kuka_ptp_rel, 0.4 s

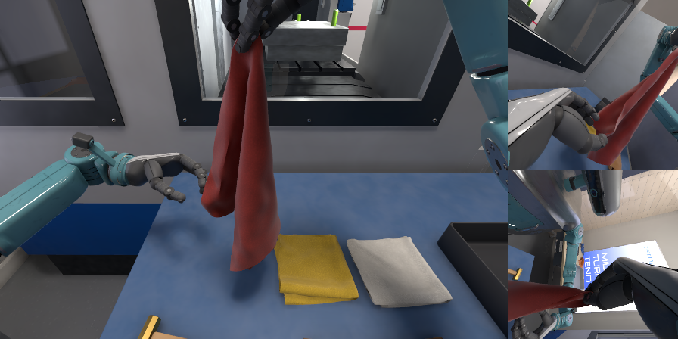R joints 110 12 -37 71 118 -93 -68, 482 8 438, 25 56 -79, -72 65 24, 0, tips 16 43 125, 22 51 126, 4 49 124. L joints 73 38 -53 71 144 -77 4, 525 113 193, -71 -69 -14, -70 72 0, 28, tips 15 -25 124, 21 -68 125, 4 -68 125. Torso joints 199. Base. Head 0 36. Camera 203 0 468, 81 0 -58, 0 -100 0

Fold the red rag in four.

L: PTP_REL {A1 -2.30, A2 0.91, A3 0.03, A4 6.53, A5 -0.83, A6 4.25, A7 1.52}
L: GRIP(28.4)
